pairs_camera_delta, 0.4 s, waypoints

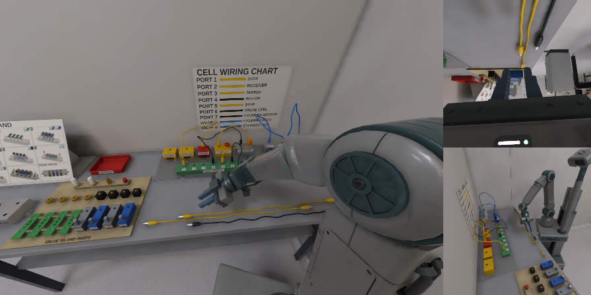R -72 199 550, -76 57 31, 17 64 -75, 23. Base. Head 14 37. Camera 579, 0 -79 -61

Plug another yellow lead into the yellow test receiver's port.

position x=-8 y=+26 z=+7 rotation rx=-3.4 ry=+0.6 rz=+4.9 | base forward=+0 left=+0 turn_left=+0.0 | head pan=+0.0 tilt=+0.1
